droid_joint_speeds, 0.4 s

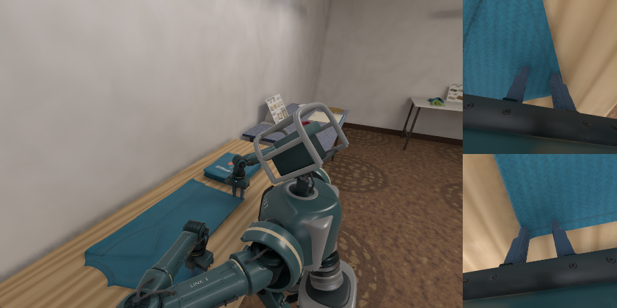R joints 98 63 -105 116 -90 81 -37, 404 -274 786, 1 1 -100, 100 -1 1, 35. L joints 99 64 -107 140 -95 81 -14, 297 216 784, 1 0 -100, -100 0 -1, 35. Torso joints 245. Base. Camera -85 640 1530, 46 -78 -43, -86 -51 1

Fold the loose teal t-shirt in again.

[-0.06, -0.01, -0.03, -0.01, -0.06, -0.06, 0.01, 0.68, -0.06, -0.02, -0.06, -0.02, -0.10, -0.05, 0.01, 0.68, 0.004, 0.000, 0.000, 0.000]
